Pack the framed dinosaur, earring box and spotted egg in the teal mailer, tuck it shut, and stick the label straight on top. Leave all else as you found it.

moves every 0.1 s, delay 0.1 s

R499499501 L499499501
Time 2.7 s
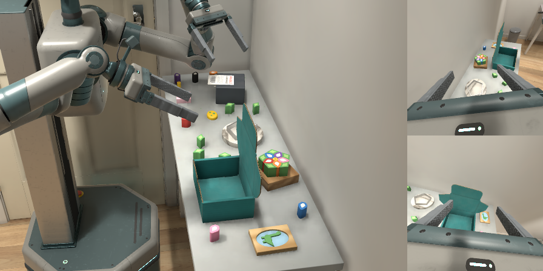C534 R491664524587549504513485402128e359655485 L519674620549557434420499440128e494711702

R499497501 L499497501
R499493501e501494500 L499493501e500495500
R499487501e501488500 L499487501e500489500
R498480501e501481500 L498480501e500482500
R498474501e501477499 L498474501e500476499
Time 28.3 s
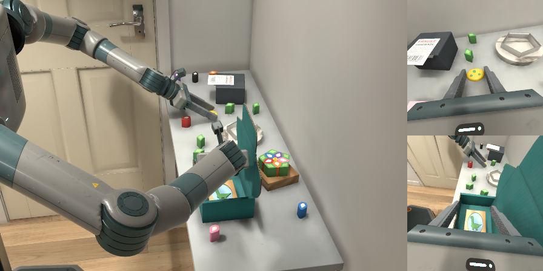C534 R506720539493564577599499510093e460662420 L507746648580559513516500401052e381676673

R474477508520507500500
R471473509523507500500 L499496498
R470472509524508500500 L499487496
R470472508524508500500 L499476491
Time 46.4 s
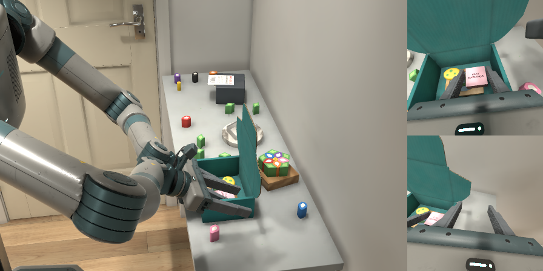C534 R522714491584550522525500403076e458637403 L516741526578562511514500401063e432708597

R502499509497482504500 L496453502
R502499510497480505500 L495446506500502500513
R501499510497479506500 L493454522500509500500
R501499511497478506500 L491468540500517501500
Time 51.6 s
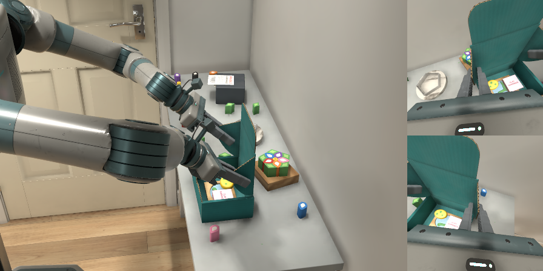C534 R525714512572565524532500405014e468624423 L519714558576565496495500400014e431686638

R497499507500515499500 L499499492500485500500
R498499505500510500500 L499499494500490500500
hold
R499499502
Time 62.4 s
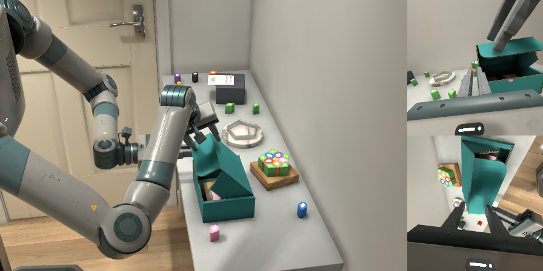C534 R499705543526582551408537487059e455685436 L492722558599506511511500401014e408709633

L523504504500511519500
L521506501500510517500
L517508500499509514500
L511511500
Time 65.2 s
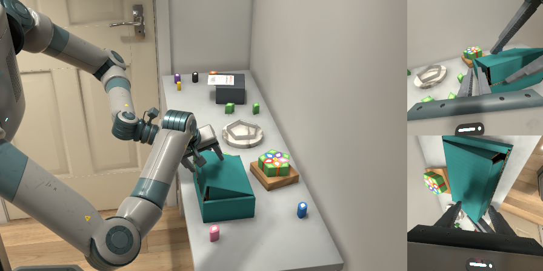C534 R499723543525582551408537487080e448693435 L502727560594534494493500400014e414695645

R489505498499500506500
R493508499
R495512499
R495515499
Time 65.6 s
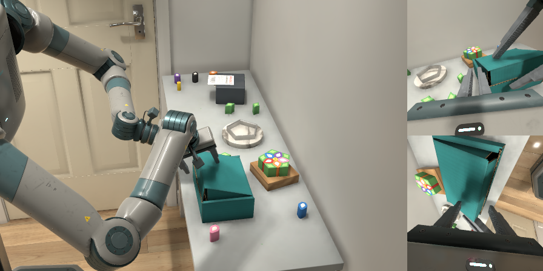C534 R496725542520584550406531487081e448693435 L502727560594534494493500400014e414695645

R496516499
R497514499500500501500
R498512500
R498509500
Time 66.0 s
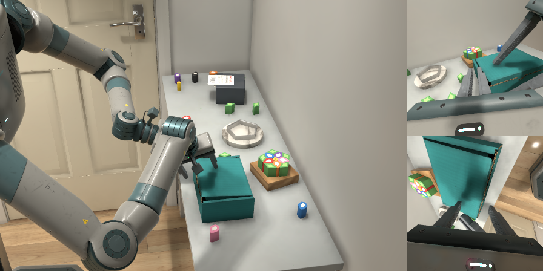C534 R495729542520584550406530487080e446695435 L502727560594534494493500400014e414695645

hold
hold
hold
R499488500 L499492508498499501500
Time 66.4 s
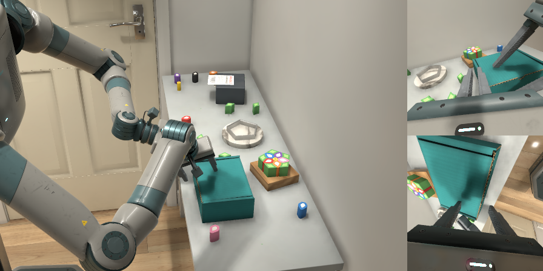C534 R495732542519584550405530487081e445696435 L502727560594534494493500400014e414695645

R500475499500500501500 L499484519495498501510
R505459496501501502500e512486501 L498482538489496501500
R510453490503503504460e513483497 L496486553483494501500
R521463481507507506460 L493492563479493501500
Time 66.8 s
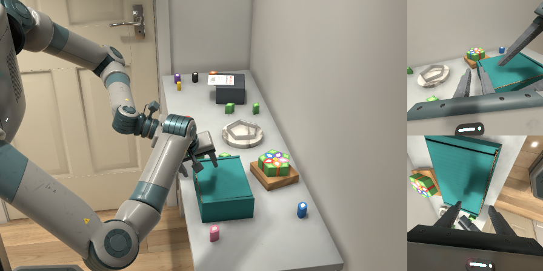C534 R495726542519584550405529487080e448694435 L503724566594534494495495400024e412692650

R530479473510510509460 L493494567477492501500
R538493466512512512500 L492495567477492501500e457464542
R541499464514513512500 L493495567477491501500e459463538
R542501463514514512460 L493495568477491501500e459461535
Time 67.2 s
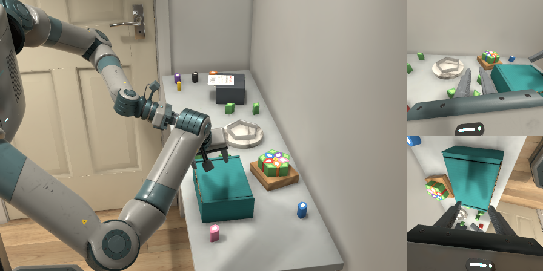C534 R504717535516581556402520498069e448691430 L501722587594534493504470405024e398682665

R540502465514513512460 L492496568477491501500e460462531
R536501468512512510500 L492495569477492501500
R529501474509510508500 L493495569476492501500
R519500483506507505500 L493495568476492501500
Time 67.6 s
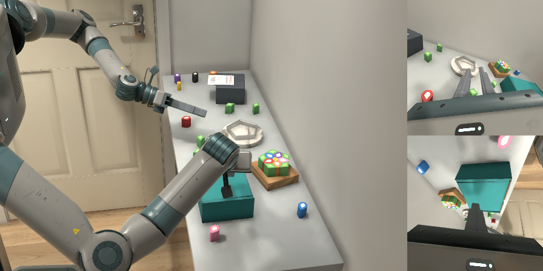C534 R517717523514574566401505515000e446692425 L498721610594534494514446417024e384669676

L493495568476491501500
L492495568477491501500
L492495568477491501500
L492496568477491501500
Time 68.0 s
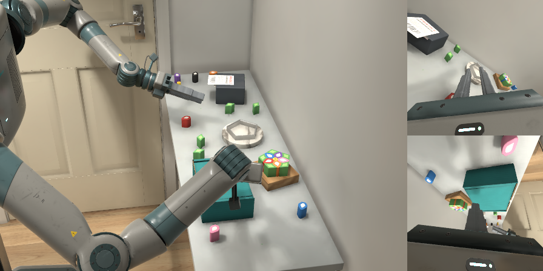C534 R522718519514571569402500521000e446692424 L497719633594533493522426436024e373656682

L492496568476491501500
L492496567477491501500
L492496566477492502500
L493496564478492502500
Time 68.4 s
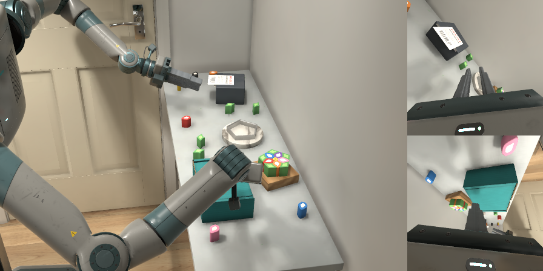C534 R522718519515571569402500521000e446692424 L494718655594532494527412461024e367646685

L493496562478492502500
L493496557480492501500
L494496550482493501500
L495497536487495501500
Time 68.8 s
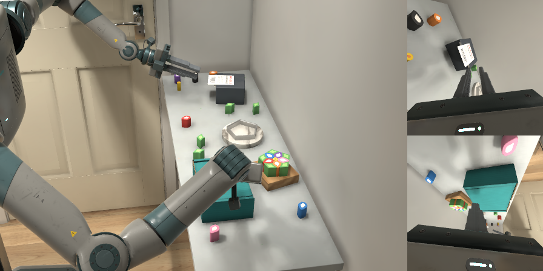C534 R522718519515571569402500521000e446692424 L493717676594533493531406486024e365639686

hold
hold
L499498501
hold
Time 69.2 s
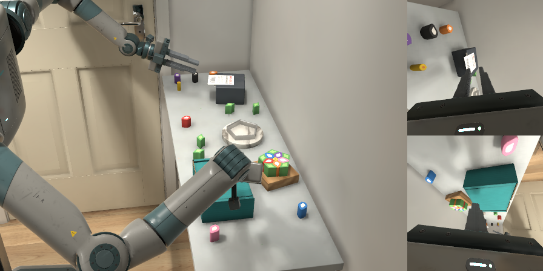C534 R522718519515571569402500521000e446692424 L492717685594533494533406498024e365637686

hold
R499499499 L504506499
L510514498
L517525497500499499500
L521529496
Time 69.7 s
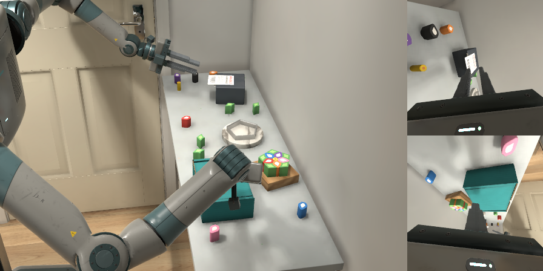C534 R522718519515571569402500521000e446692424 L493719686594533494533406498024e365640686

L523526497
L523517497
L522509497
L520504497
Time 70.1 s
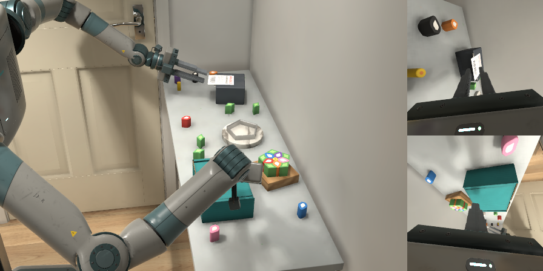C534 R522718519515571569402500521000e446692424 L501728685595532494532405498024e369654683

L514501498
hold
hold
hold
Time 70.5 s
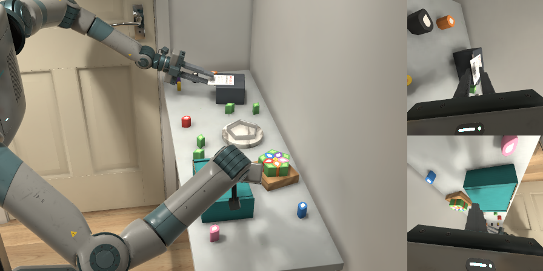C534 R522718519515571569402500521000e446692424 L506729684595532494532405498024e372659681

L499498499500500500476
hold
L499498499
hold
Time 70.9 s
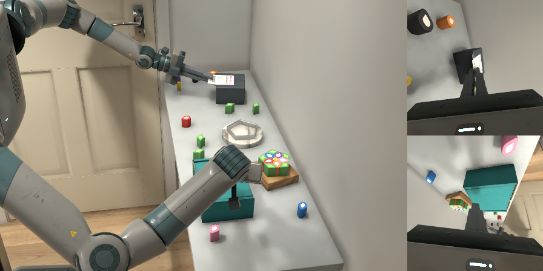C534 R522718519515571569402500521000e446692424 L506729684595532494532405498001e372659681

hold
hold
L492491499
L485480500
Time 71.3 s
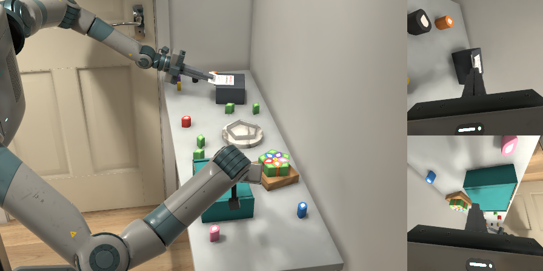C534 R522718519515571569402500521000e446692424 L506728684595531495531405498000e372659681

L478466499
L476458496
L478458485
L482464472500499500500
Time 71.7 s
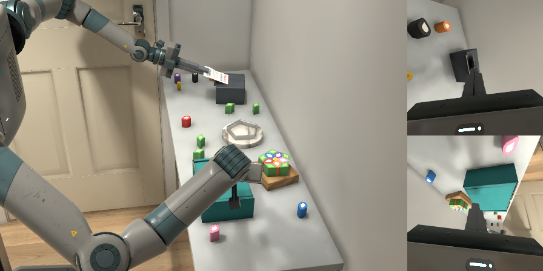C534 R522718519515571569402500521000e446692424 L501720685595532495532405498000e368649684

L489476457
L495488447500498500500
L499495439500498500500
L501498434500498499500
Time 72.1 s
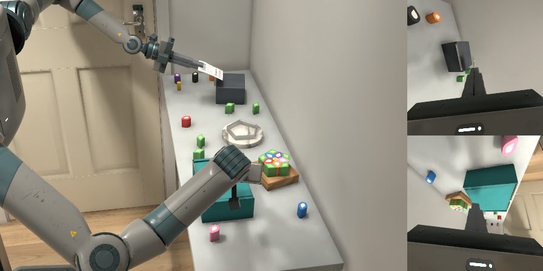C534 R522718519515571569402500521000e446692424 L497711674595532496532405499000e366638686

L502499430500498500500
L502499429500498500500
L502499429500498500500
L502500429501498499500
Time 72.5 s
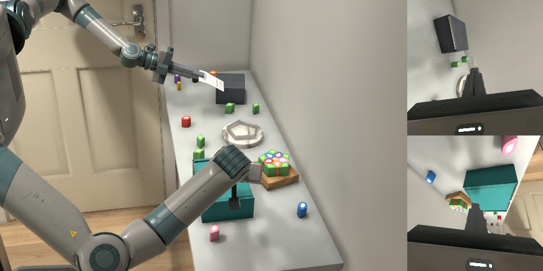C534 R522718519515571569402500521000e446692424 L498711652595532499532405500000e368646685

L502500429501498499500
L503499428500498499500
L503499429500497500500
L503499429e533558469
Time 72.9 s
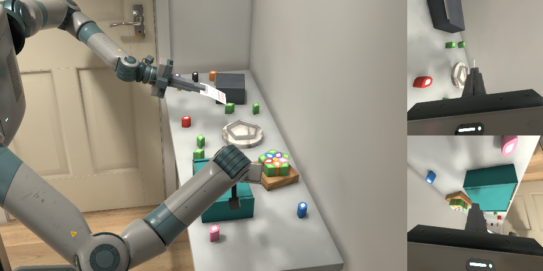C534 R522718519515571569402500521000e446692424 L499711629595531502531405500000e374663680

L502500429500497500500e535558464
L502500429e536558459
L502500428500498499500e537559452
L502501429500498499500e537557447
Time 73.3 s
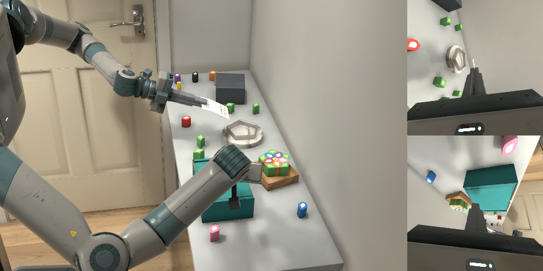C534 R522718519515571569402500521000e446691424 L500712605595531505531405501000e384682669

L502501428500497499500e537554441
L502501429500497499500
L502501429500497499500
L502501429
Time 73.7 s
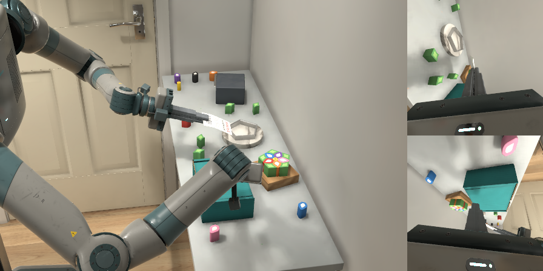C534 R522718519515571569402500521000e446691424 L501713582595530508530405502000e396700651

L502502429500498500500e531537429
L502502429500497500500e529531427
L502501429500497499500e527526426
L502501430500497499500
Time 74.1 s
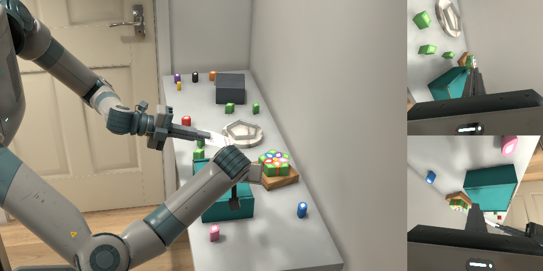C534 R522718519515571569402500521000e446692424 L502713559595530510530405503000e406713628

L501501438
L501501448
L500500466500499500500
L500500482
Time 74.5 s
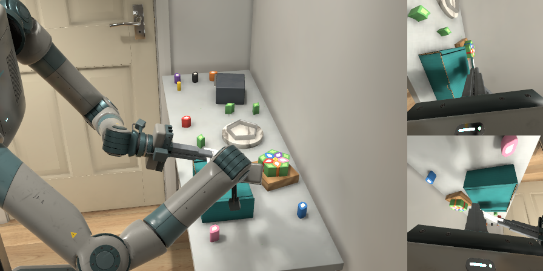C534 R522718519515571569402500521000e446692424 L503714538595529513529404504000e412720605

hold
hold
hold
hold
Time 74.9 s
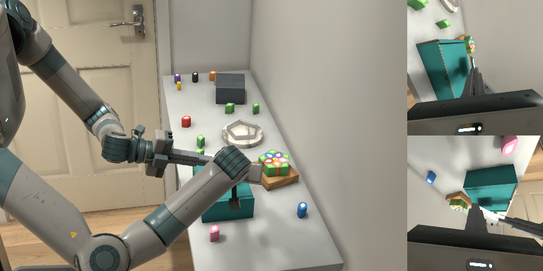C534 R522718519515571569402500521000e446692424 L503714533595529514529404504000e413721600

hold
hold
L499499501
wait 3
R497501510 L498508501
R496502520 L498517500
R494504529 L498524500e493503505
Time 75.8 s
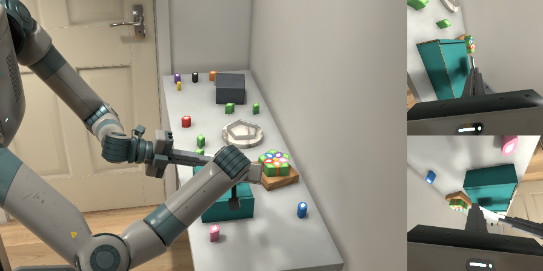C534 R522718520515571569402500521000e446692424 L503716533595529514529404504000e412721600

R494505532 L498525501
R494506533 L498524501
R493508532 L498521500
R494512526 L498513500
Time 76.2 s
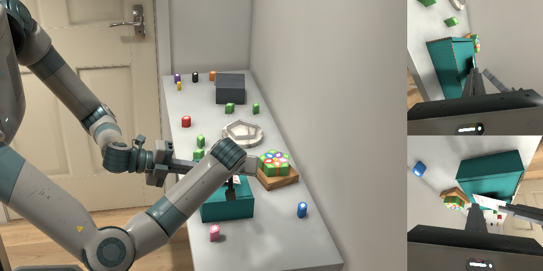C534 R520720531515571569402500521000e447693431 L502724533595529514529404504000e410722601

R495516519 L499506500
R497520511
R498520506
R499514503
